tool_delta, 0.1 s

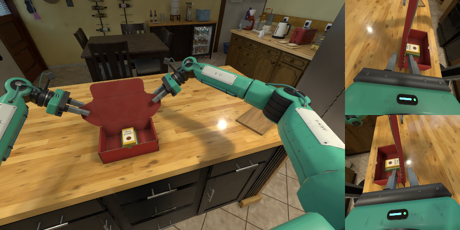R -81 378 589, -78 57 -24, -30 -1 95, 30. L -356 385 504, 79 57 24, 29 -1 -96, 32. Base. Head -17 39. Camera 564, 0 63 77, 100 0 0

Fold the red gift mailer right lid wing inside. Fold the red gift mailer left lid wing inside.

R501499500500500500500 L501501500500500501497 B500500500 E499500
